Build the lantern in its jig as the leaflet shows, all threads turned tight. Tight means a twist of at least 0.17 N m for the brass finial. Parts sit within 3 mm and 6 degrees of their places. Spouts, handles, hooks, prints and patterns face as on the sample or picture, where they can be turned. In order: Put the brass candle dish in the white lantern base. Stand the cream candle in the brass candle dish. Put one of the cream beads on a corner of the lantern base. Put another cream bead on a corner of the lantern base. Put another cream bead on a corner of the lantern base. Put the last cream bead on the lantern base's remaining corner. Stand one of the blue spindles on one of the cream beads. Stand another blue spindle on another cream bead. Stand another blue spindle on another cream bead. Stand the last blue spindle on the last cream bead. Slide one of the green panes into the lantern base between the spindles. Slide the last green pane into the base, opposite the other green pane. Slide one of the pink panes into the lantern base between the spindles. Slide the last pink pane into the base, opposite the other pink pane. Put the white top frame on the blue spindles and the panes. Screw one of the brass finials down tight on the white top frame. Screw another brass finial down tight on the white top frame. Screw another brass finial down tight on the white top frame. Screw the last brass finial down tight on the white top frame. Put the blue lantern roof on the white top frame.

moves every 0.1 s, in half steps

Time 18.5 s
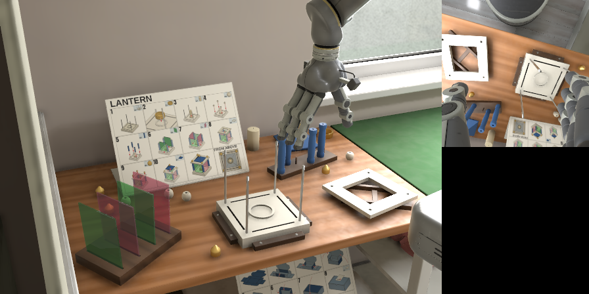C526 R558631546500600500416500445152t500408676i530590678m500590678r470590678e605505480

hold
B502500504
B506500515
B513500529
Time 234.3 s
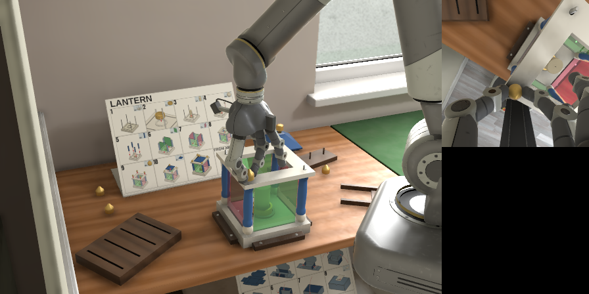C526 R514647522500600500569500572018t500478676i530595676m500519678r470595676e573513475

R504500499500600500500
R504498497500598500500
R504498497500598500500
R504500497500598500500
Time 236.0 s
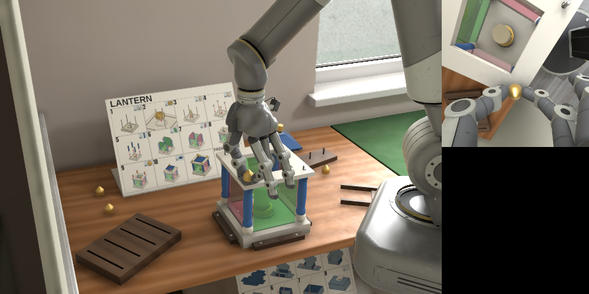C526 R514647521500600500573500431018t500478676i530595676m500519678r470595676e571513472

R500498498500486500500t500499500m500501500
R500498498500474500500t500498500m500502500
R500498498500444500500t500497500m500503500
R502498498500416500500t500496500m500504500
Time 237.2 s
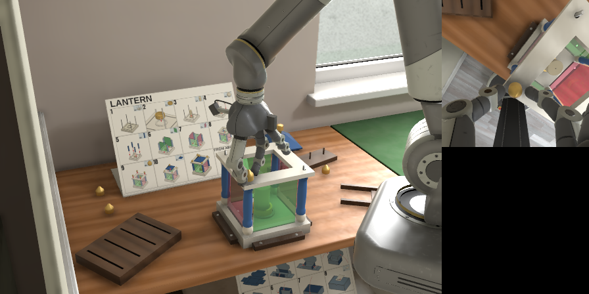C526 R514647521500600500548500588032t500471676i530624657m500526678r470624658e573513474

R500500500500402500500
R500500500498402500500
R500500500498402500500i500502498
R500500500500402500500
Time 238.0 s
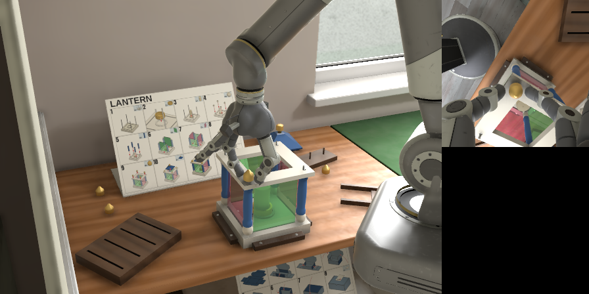C526 R514646521500600500415500553032t500471676i530622659m500526678r470625657e575513476

R502500500498402500500
R500500500498402500500
R498500502500404500500
R500500500500402500500
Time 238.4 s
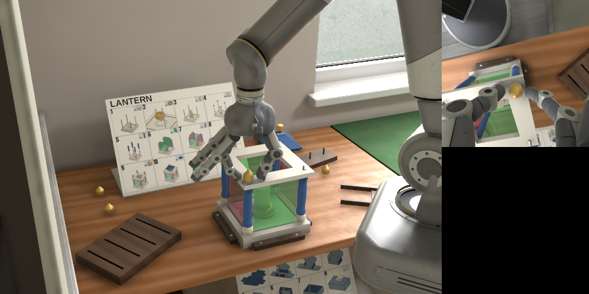C526 R514647521500600500400500491032t500471676i530622659m500526678r470625657e575513478

R502500500500402500500
R500500500500402500500
R500500500500402500500
R500500500500402500500
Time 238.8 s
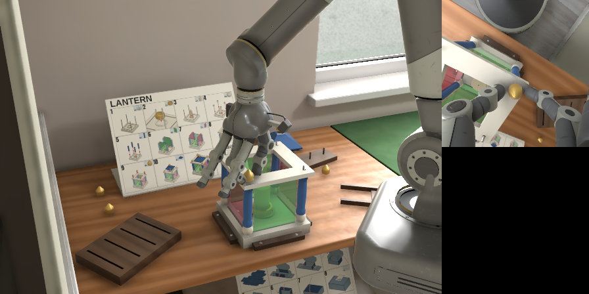C526 R514647521500600500441500419032t500471676i530622659m500526678r470625657e576513478

R500500500500402500500
R500500500500402500500
R500500502500402500500
R500500500500402500500
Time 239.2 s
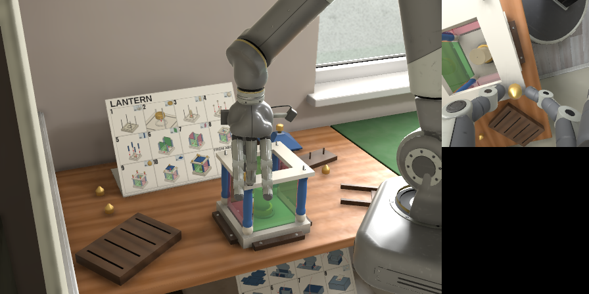C526 R514647521500600500503500400032t500471676i530622659m500526678r470625657e577513479

R500500500500402500500
R500500500500424500500
R500500500500464500500
hold
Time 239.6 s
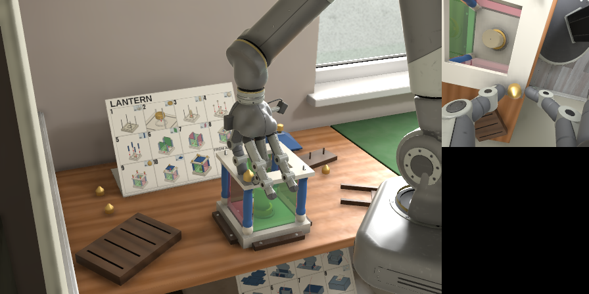C526 R514647521500600500554500416032t500471676i530622659m500526678r470625657e577513480

hold
R500500500500504500500t500505500i500503497m500495500
R500500500500508500500t500506500
R500498500500514500500m500495500
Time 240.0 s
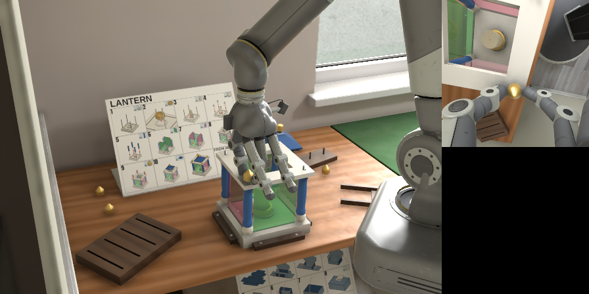C526 R514647521500600500550500414025t500475676i530622660m500523678r470625657e577513480

R500498500500526500500t500506500i500503497m500495500
R500500500500554500500t500501500m500495500
R500500500500584500500m500495500
R500500500500596500500t500506498i500503498m500493497r500499501
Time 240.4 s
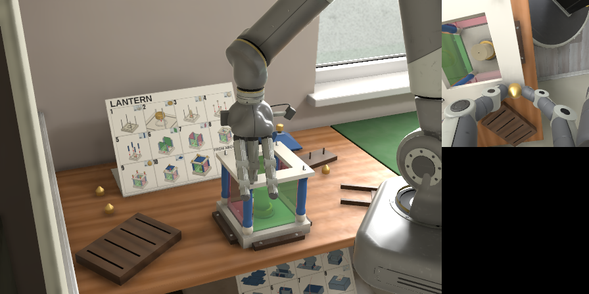C526 R514646521500600500504500400021t500475677i530621660m500520679r470625657e577513479

R500500500500598500500t500512496i500499501m500486494r500495504
R498500500500598500500t500516494i500495504m500480491r500491507
R498500500500598500500i500492506r500492507
R500500500500598500500i500492506m500479491r500492506
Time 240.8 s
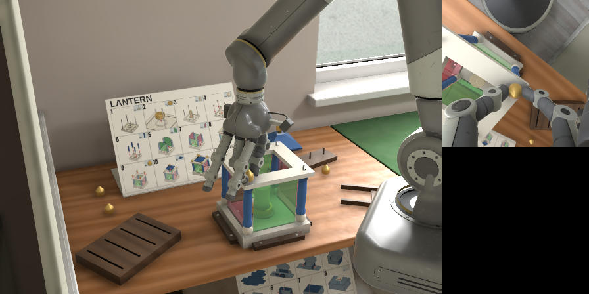C526 R514647521500600500443500418018t500478676i530617663m500519678r470617663e576513479

R500498502500598500500i500492506r500492506
R500498502500600500500i500492505r500492506
R500498502500598500500i500492505r500492505
R500498502500598500500i500493504r500493504
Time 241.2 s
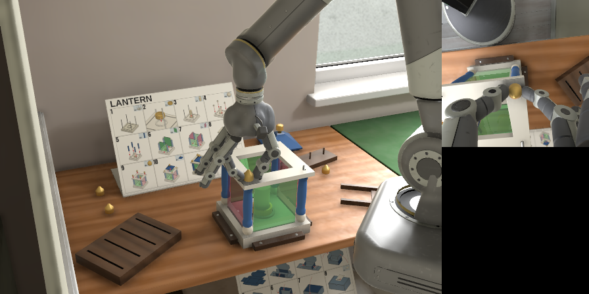C526 R514647521500600500401500489018t500478676i530607670m500519678r470607671e575513478

R500498502500598500500i500492504r500497502
R500498502500598500500i500493504r500496502
R502498502500598500500i500493503r500496502
R502498502500598500500i500494503r500498501
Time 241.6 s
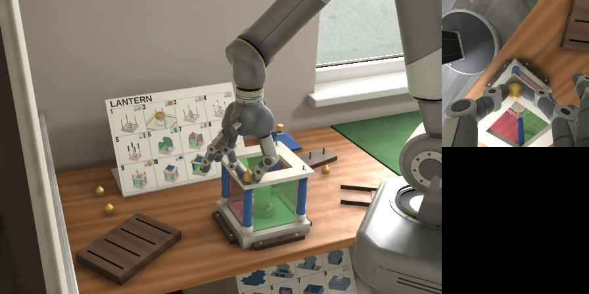C526 R514647521500600500415500552018t500478676i530600674m500519678r470602673e574513477

R502500502502598500500r500497501
R502500502502598500500
R504498501500598500500
R504498501500598500500i500499500r500496502
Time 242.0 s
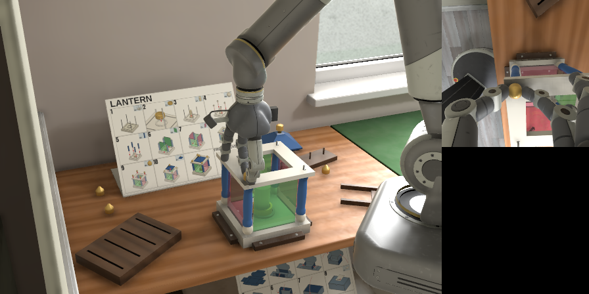C526 R514647521500600500473500596018t500478676i530595676m500519678r470599674e574513476

R504500501500598500500
R504500499500598500500r500496502
R504500499500600500500
R504500499500600500500
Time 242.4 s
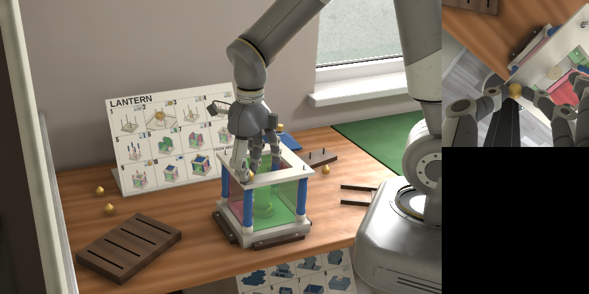C526 R514647522500600500546500589018t500478676i530594676m500519678r470596676e573513475

R504500499500598498500
R504500499500598498500
R504500497500598500500
R504498497500598500500
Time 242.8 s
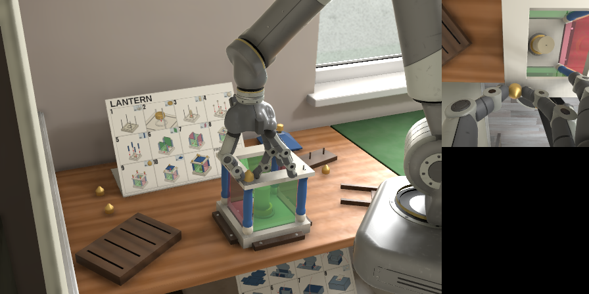C526 R514647521500600500597500524018t500478676i530595676m500519678r470595676e572513474

R504498497500598500500
R502498498500598500500
R502498498500598500500
R502498498500598498500
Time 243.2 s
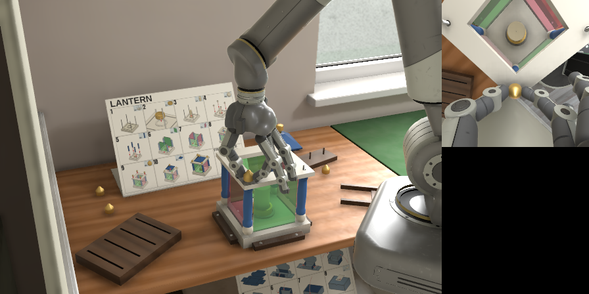C526 R514647521500600500587500451018t500478676i530595676m500519678r470595676e572513472

R502498498500576498500
R502498498500536500500
hold
R502498498500500500500
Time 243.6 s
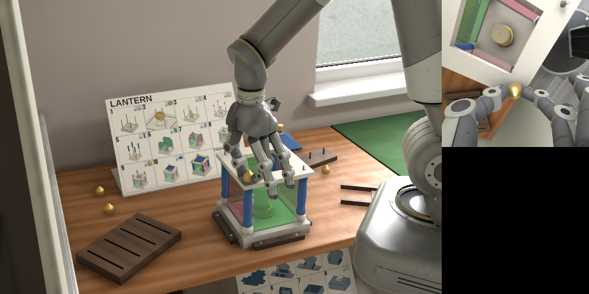C526 R514647521500600500572500431018t500478676i530595676m500519678r470595676e571513472

hold
hold
R502498498500496500500t500507497m500489496
R502498498500492500500t500501500m500499500
R502498498500484500500t500499500m500502500
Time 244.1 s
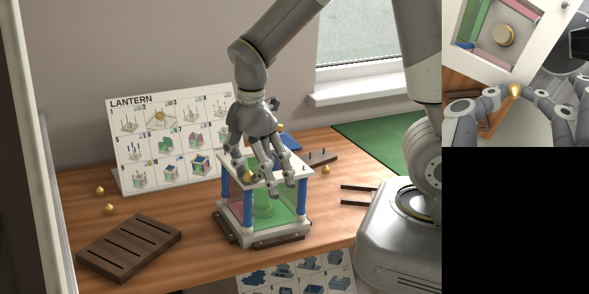C526 R514647521500600500573500432019t500476676i530595676m500519678r470595676e571513472

R500498500500474500500t500498500m500503500
R500500500500444500500t500497500m500504500
R500500498500416500500t500495500i500509496m500505500r500508496
R500500500500404500500t500495499i500519490r500517491
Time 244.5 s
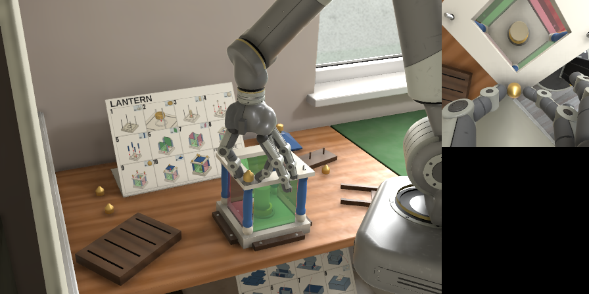C526 R515647521500600500594500467027t500473676i530596676m500523678r470596676e572513472

R500500500500402500500t500498499i500520489m500503500r500521487
R500500502500402500500i500516489r500519487
R500498502500402500500i500511491r500513490
R500498500500402500500i500505496r500509493
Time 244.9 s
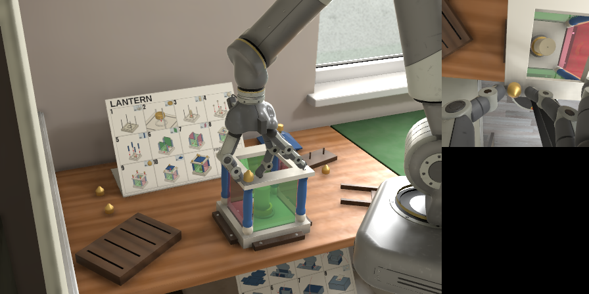C526 R515646521500600500592500540032t500471676i530616665m500526678r470620661e573513473

R500500500500402500500
R500500500500402500500r500502498
R500500500500402500500i500505496r500502498
R500500500500402500500i500505495r500503497
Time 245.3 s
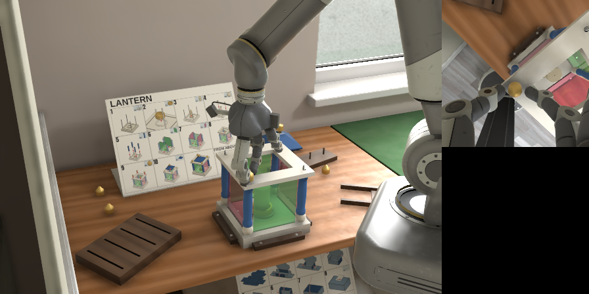C526 R514647521500600500531500595032t500471676i530621660m500526678r470622660e574513475

R500500500500402498500i500504496
R500500500500402498500i500504496
R500500500498402500500
R500500500498402500500
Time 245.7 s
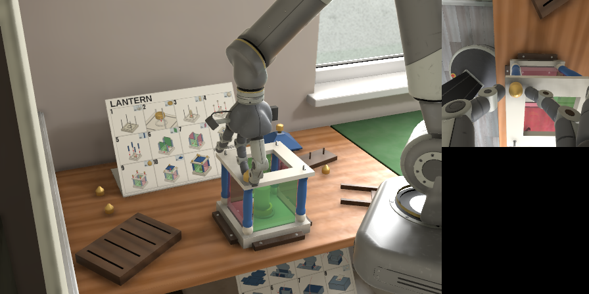C526 R514647521500600500457500590032t500471676i530621660m500526678r470622659e574513476

R500500500500402500500
R500500500500402500500
R500500500500402500500
R500500500500402500500
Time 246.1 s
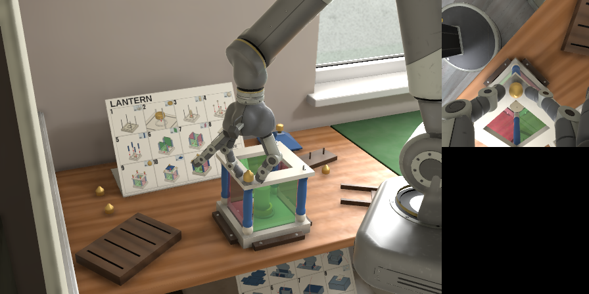C526 R514647521500600500407500537032t500471676i530621660m500526678r470622659e575513477

R500500500500402500500
R500498500500402500500
R500500500500402500500
R500500500500402500500
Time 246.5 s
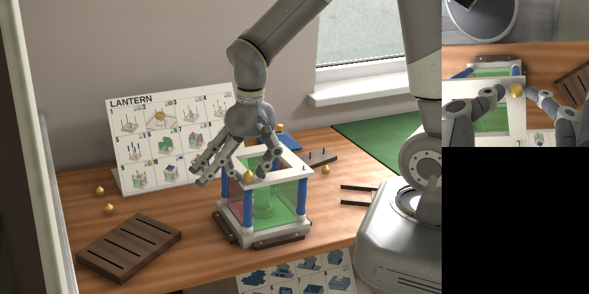C526 R514647521500600500404500472032t500471676i530621660m500526678r470622659e576513478

R500500500498402500500
R500500500498402500500
R500500500500402500500
R500500500500402500500
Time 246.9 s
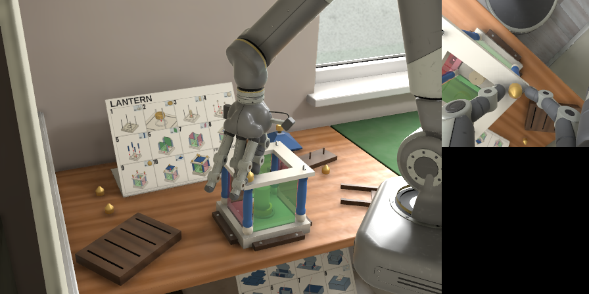C526 R514647521500600500457500410032t500471676i530621660m500526678r470622659e576513479

R500500500500402500500
R500500502500402500500
R502500500500402500500
R502500500500404500500
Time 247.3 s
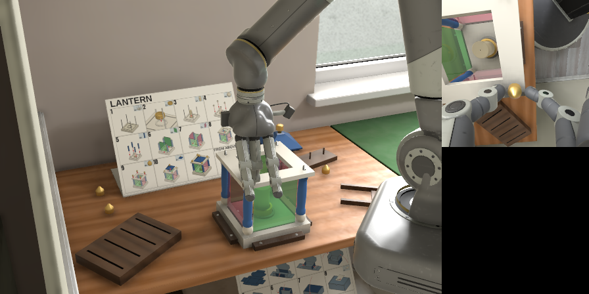C526 R515647521500600500531500405032t500471676i530621660m500526678r470622659e577513480

R500500500500426500500
R498500500500464500500
R500500500
hold
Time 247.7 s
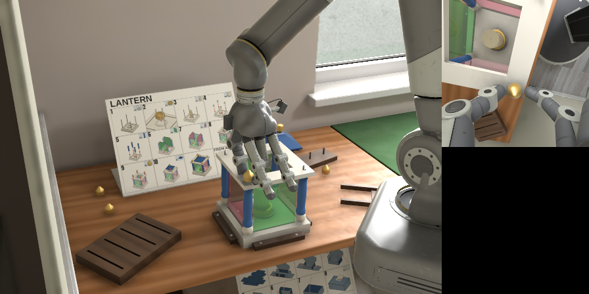C526 R514647521500600500554500416032t500471676i530621660m500526678r470622659e577513480

hold
R500500500500504500500t500504500i500504497m500495500r500503497
R500500500500508500500
R500500500500514500500t500504500m500495500
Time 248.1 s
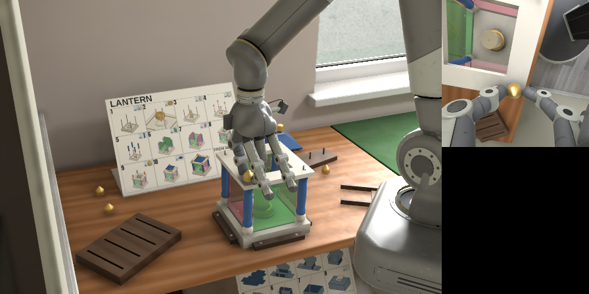C526 R514647521500600500550500413025t500474675i530624658m500522678r470622660e577513480

R500500500500524500500t500504501m500495500r500503497
R500500500500554500500t500504501m500495500
R500500500500584500500t500499500m500495500
R498500498500596500500t500502499i500499500m500496498r500503497
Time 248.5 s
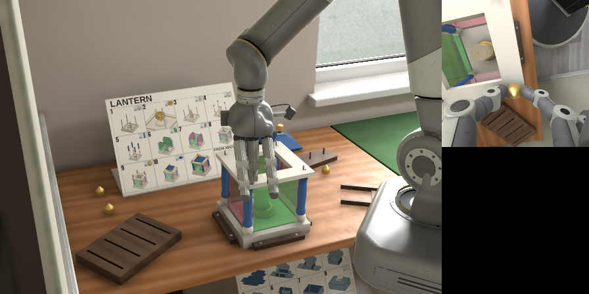C526 R514647521500600500504500400021t500475676i530624657m500520679r470621660e577513480

R498500500500598500500t500505498i500496504m500492497r500501499
R498500502500598500500t500509497i500493506m500488495r500496503
R500498502500598500500t500508497i500492506r500493505
R500498502502600500500t500508497i500490508m500487495r500493506
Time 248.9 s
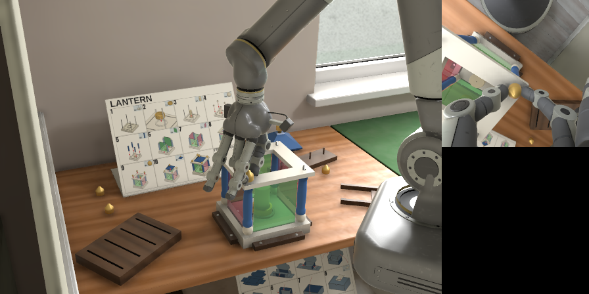C526 R514647521500600500435500424019t500477676i530614666m500519678r470612667e576513479

R500498502502598500500t500507498i500493505r500496503
R500498502500598500500i500496502r500498501
R500498502500598500500
R500498502500598500500i500501499r500497502
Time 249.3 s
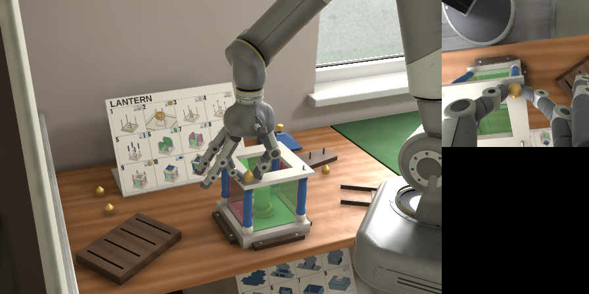C526 R514647521500600500402500480019t500477676i530605672m500519678r470609670e575513478

R502498502500598500500r500495503
R502498502500598500500
R502500502500598500500
R502500502500598500500i500505497r500497501
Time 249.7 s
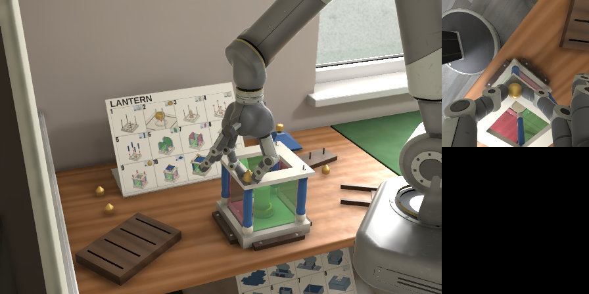C526 R514647521500600500420500560019t500477676i530603673m500519678r470604672e574513477

R504498501500598500500
R504498501500598500500r500497502
R504500501500598500500r500495502
R504500499500598500500
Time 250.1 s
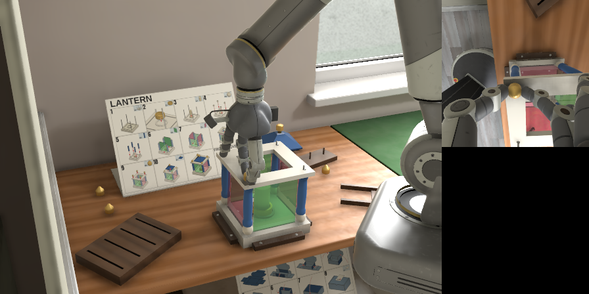C526 R514647521500600500473500596019t500477676i530608671m500519678r470601674e574513476

R504500499500600498500r500498501
R504500499500598498500r500497501
R504500499500598500500
R504498499500598500500
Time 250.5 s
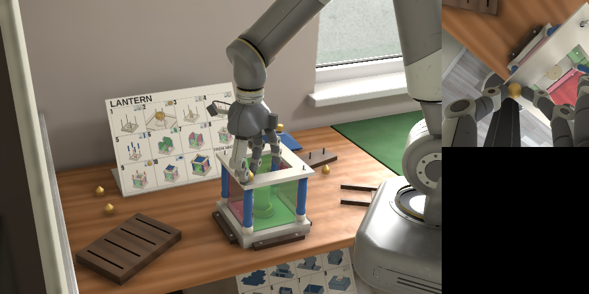C526 R514647522500600500555500584019t500477676i530608670m500519678r470595676e573513475

R504498497500598500500
R504500497500598500500
R504498497500598500500
R502498498500598498500
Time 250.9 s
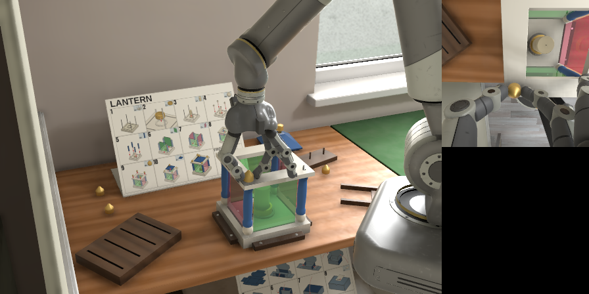C526 R514647521500600500597500524019t500476676i530608670m500518678r470595676e573513474

R502498498500598498500
R502498498500598500500
R502498498500600500500
R500498498500600500500
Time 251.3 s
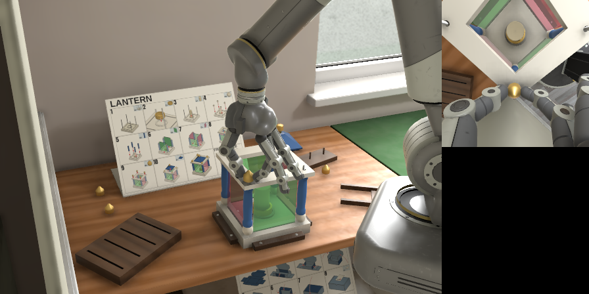C526 R515647521500600500591500459019t500476676i530608670m500518678r470595676e572513472

R500498498500576500500
R500500500500536500500
Rt500508497m500489496
hold
hold
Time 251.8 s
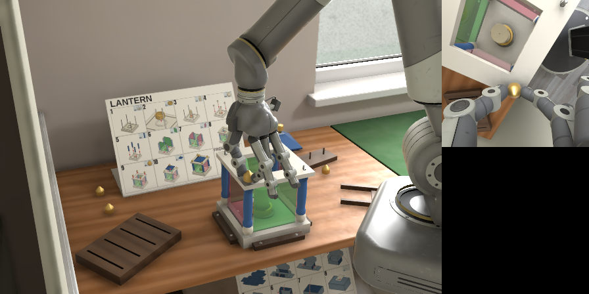C526 R514646521500600500572500430018t500476676i530608670m500518678r470595676e571513471

R500500500500496500500t500504499m500495499
R500500500500494500500t500499500m500499500
R500500500500488500500t500498500m500501500
R500500500500476500500t500497500m500503500
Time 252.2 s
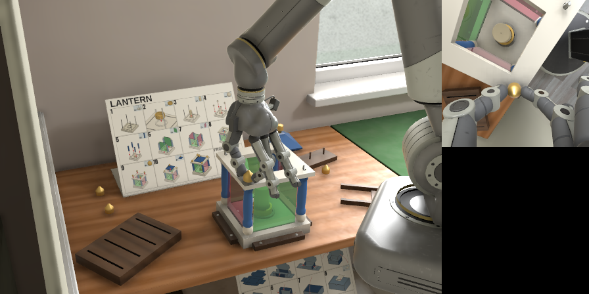C526 R514646521500600500576500435021t500475676i530608670m500519678r470595676e571513472

R500500500500446500500t500496500m500504500
R502500500500416500500t500495500i500505497m500507500r500509496
R502500502500404500500t500498500i500510492r500517491
R500500502500404500500i500510492r500517490
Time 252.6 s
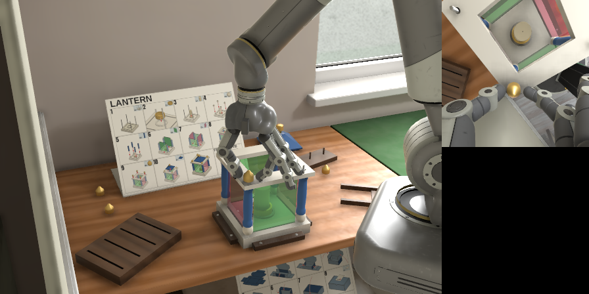C526 R515646521500600500597500475029t500471676i530609669m500524678r470599674e572513473

R500500502500404500500i500508494r500516489
R500500502500402500500r500515489
R500500500500402500500i500512489
R500500500500404500500i500509492r500507494
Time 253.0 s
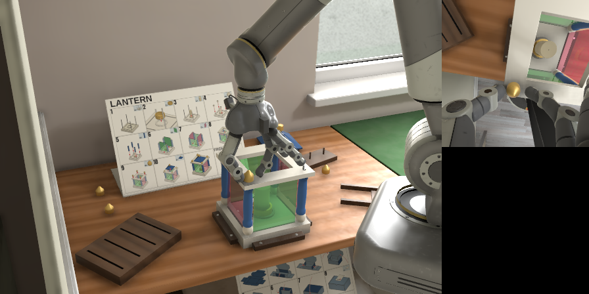C526 R515646521500600500588500547032t500471676i530617664m500527678r470620661e573513474

R500500502500404500500i500505496
R498500502498402500500i500505496r500501499
R498500502498402500500i500505496r500504496
R498500500500404500500
